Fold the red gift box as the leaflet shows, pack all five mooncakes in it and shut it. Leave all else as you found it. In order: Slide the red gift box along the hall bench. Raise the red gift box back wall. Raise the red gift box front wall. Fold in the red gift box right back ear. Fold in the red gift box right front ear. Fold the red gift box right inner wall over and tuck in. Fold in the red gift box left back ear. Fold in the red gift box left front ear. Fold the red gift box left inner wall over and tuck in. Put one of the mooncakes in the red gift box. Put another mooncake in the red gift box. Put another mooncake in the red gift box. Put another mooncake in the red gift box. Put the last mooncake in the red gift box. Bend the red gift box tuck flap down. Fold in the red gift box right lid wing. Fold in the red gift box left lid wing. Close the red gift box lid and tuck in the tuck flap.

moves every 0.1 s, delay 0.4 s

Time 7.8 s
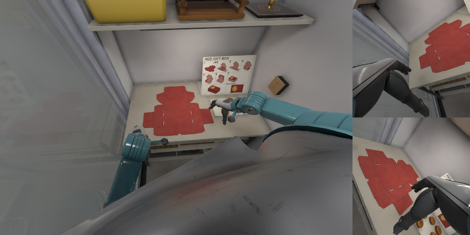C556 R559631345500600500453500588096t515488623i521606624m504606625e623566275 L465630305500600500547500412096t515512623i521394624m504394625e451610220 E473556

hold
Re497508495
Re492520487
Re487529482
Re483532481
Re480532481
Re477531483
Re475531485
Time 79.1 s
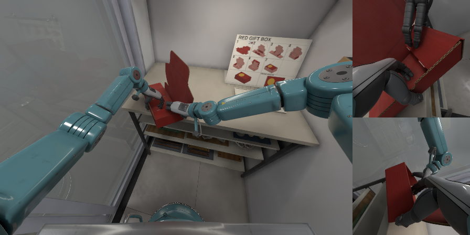C550 R503611352490586550412469537080t518501625i521597625m504596625e587537302 L470619369481598497410482460052t516486624i521418625m505421625e435571297 E500550

R499502502497501499500t499500499i500498500m500497500
R499501503497508501500t500506500i500499500m500492500
R500500505498517503500t500512500m500488500e491500503
R500500505498522504500t500509501i500493501m500498500e487504504
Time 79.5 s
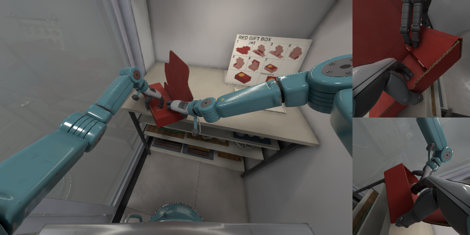C550 R503611352491588547413470539083t516499625i521597625m504596625e586535302 L470619369481598497410482460052t516486624i521418625m505421625e435572297 E500550

R500499505499523505500t500508500i500490501m500499500e489508503
R501499504499523506500t500508500i500488501m500499500e489510503
R501499503500523506500t500508500i500491500e487511503
R502499503500523506500i500493500m500496500
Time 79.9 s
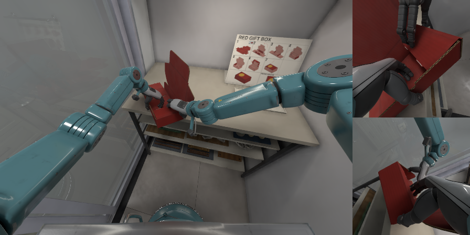C550 R503610353495588547423467554070t515506624i521597625m504587625e585536303 L470619369481598497410482460052t516486624i521418625m505421625e435572296 E500550

R501499503500522504500t500503500
R496500502498516495500t501504499m500497499
R490502500495509486500t501505499i500497499m500497499e468503504
R488504499493506481500i500497499m500497500e464502503
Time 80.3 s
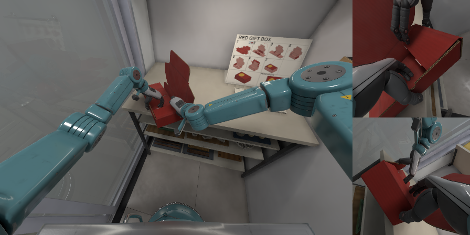C550 R504609354503588547448461576058t515513625i521585626m504586625e580540304 L470619369481598497410482460052t516486624i521418625m505421625e435572296 E500550

R488505498493504481500t501505499i500496499m500497500
R491503499496502487500t501505500i500495500m500497500
R496502500t500505500i500495500m500497500
Rt500503500
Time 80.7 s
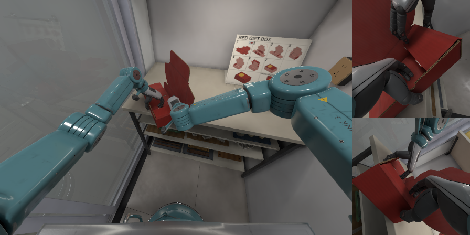C550 R503609354522589541462469587052t515515624i521583625m504583625e570543305 L470619369481598497410482460052t516486624i521418625m505421625e435572297 E500550

Rt500502500i501496500
R500503502498500499500t501504500i501495500m500499500
R500505501494500495500
R499509499490501490500t501506499i500494500m500498500
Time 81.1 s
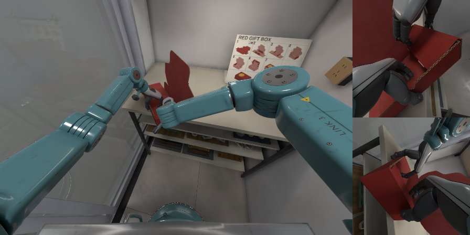C550 R501609352536586536461479590047t515518624i520582625m504579625e560543306 L470619369481598497410482460052t516486624i521418625m505421625e435572297 E500550

R499512498490501488500m500498500
R500513497492500489500i500494499m500497500
R501512497494500491500t500503500i500494499e490511498
R501512497495500492500t500503500m500498500e492514498
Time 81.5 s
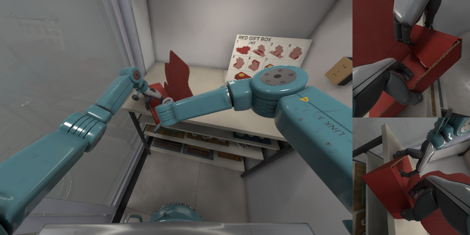C550 R501610352540586531461485591045t515519624i521580625m504578625e559542306 L470619369481598497410482460052t516486624i521418625m505421625e435572297 E500550

R500511497496500493500m500498500e493513497
R500510497497500494500t500503500i500497500m500498500e494511497
R500507499i500497500m500498500
Rt500503500i500496500m500498500
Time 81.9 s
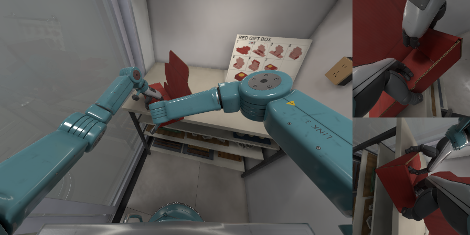C550 R501614350553582522460501592036t516524624i520575625m504575625e552545305 L470619369481598497410482460052t516486624i521418625m505421625e435571297 E500550

Rt500504499i501495500m500497500
R500501501t500505499i501494500m500497500
Rt500505499i500493500m500497500
Rt500505499i500492499m500497500
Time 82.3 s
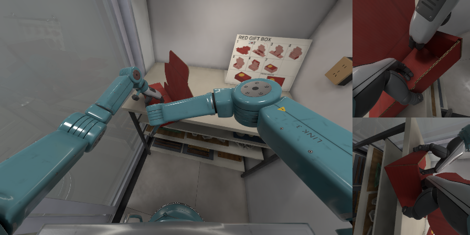C550 R502617349559579520461507592031t516527624i520573625m504573625e550549304 L470619369481598497410482460052t516486624i521418625m505421625e435572297 E500550

R500503500499500499500t500506499i500491498m500496499
R502506498499500498500t500506499i500490498m500496499
R502508497498500497500t500507498i500489498m500496499e501509498
R502509497499500497500t501508498m500496499e501513498
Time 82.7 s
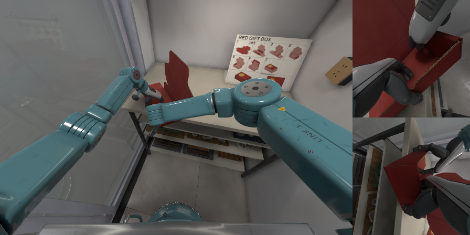C550 R502617349559579520461506592024t516532623i521572625m504569625e550549304 L470619369481598497410482460052t516486624i521418625m505421625e435572296 E500550

R503510497499500498500i500487498m500495499e501511498
Rt502509498i500486497
Rt502510497
Rt502511496m501494498
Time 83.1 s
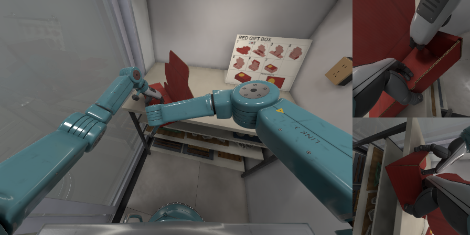C550 R502617349561577520461507592020t515534622i521571625m504568625e549550304 L470619369481598497410482460052t516486624i521417625m505421625e435572297 E500550

Rt502512496i500485496
Ri500484496
R503508497498500501500t502513495m501493498e506507500
R504508497498500503500t502514495i501483496e510510500
R504507497498501504500t502515494m500492498e511510499
R503507498498501503500t502516494i500482496e508508499
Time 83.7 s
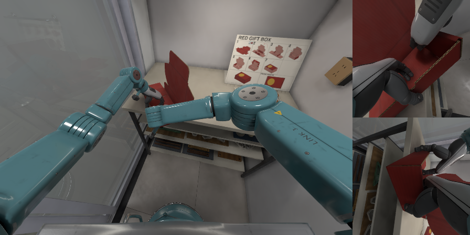C550 R502618349561576521460506592020t515535622i520571625m504568625e549552303 L470619369481598497410482460052t516486624i521417625m505421625e436572297 E500550

R503506498i500481495m500491497
Rt503517493
R503505498t503518493i500480494
hold
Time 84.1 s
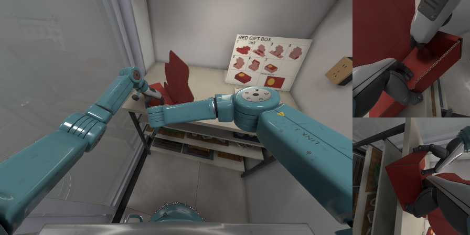C550 R502617349558579522460504592019t515536622i521571625m504569625e552554303 L470619369481598497410482460052t516486624i521418625m505421625e435572296 E500550

R502504498t503519492i500478494m501490497
hold
Rt503519491i500480494m501491497
Rt503521491i499480494m500490497
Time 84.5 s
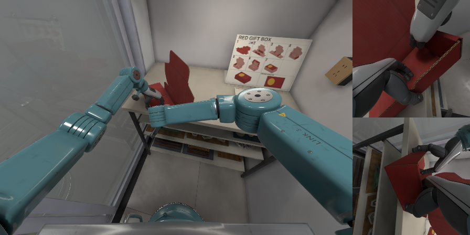C550 R502617348557580522460504592018t515537622i520571625m504568625e553555303 L470619369481598497410482460052t516486624i521418625m505421625e435572296 E500550

hold
hold
R500502502t503520491i500485495m501493498
Rm501492498
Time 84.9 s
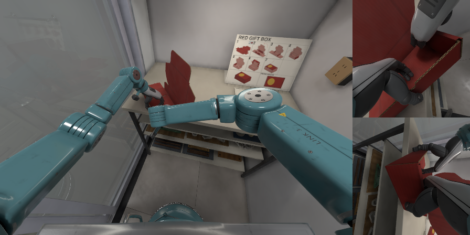C550 R502617348557579521460504592010t516539621i521565624m504564624e553555303 L470619369481598497410482460052t516486624i521418625m505421625e435572296 E500550

hold
R500502502t504521490i499484494m500491497
R500501502
hold
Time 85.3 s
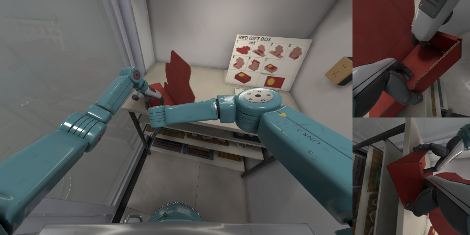C550 R502618348557580520460505592004t515542621i520561624m504561623e553555303 L470619369481598497410482460052t516486624i521418625m505421625e435572297 E500550

hold
Rt503517493i500487496m500493498
Rt502514495i500490496m500494498
hold
Rt503517493i500487495m500493497
Rt503520491i499486495m500492497
R500501502500500498500
R500502502501499492500t502516493i499488495m501493497e491507497 L494513497
R499502503502498488500t502514494i500489496m501494497e485512495 L494511497
R499503504502498486500t502513495i500490497m501495498e483513493 L494509497
R500503504502498486500t502512495i500491497e483513492 L495508497t499500500
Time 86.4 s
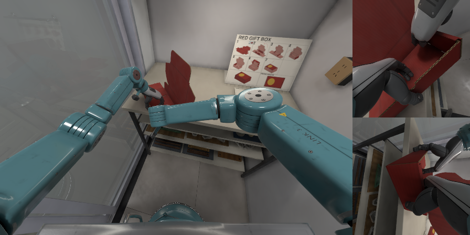C550 R502617348557580520460505592004t515541622i521560625m504560624e553555303 L470619369481598497410482460052t516486624i521418625m505421625e435572297 E500550

R500503504502498486500i500492498m500496499e483513492
R504504505501497488500i500493498m500497499e492512494 L498509497498498503500
R510504506500493493500e511511499 L501509496498495503500
R517504509501490497500e527507503 L505509495498491503500
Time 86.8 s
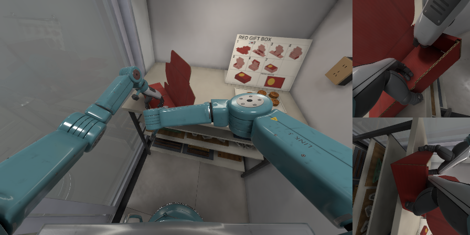C550 R502617348567570523459509591004t516540622i520560624m505560624e548559301 L470619369481598496410481460052t516486624i521416625m505421625e435571296 E500550

R523504513501487498500t499513495m500498499e535502505 L509509494498488503500
R526504514501486497500e538497505 L512509494498486502500
R527504516501485497500t499514495m500497499e539494504 L513508494498485502500
R527504517501484497500e539493502 L514508494498485502500
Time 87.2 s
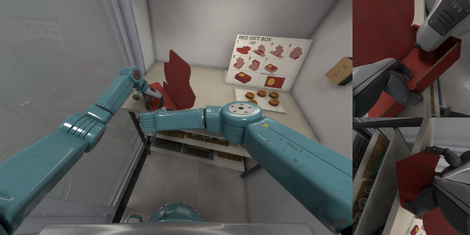C550 R504617349575560528456514589005t517539622i521560625m505559624e547563299 L470619368480598496412480457052t515486624i520417625m505421625e435572296 E500550

R527505517502484497500e538492500 L515508494497484502500
R525505517502484498500 L515508495497484502500
R524505517501485498500 L514508495498485502500
R522505517502486497500 L514508495498487502500
